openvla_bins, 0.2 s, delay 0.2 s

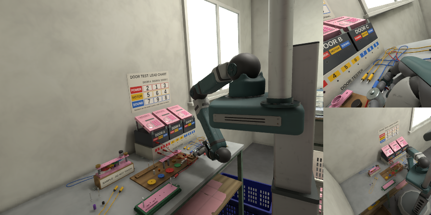R 200 278 1071, -75 38 54, 50 -22 84, 9, tips 17 29 107, 18 63 108, 6 44 66. Camera 527, -10 -98 -18

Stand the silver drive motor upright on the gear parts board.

124 128 130 127 126 128 18 128 128 128 128 128 128 128 128 128
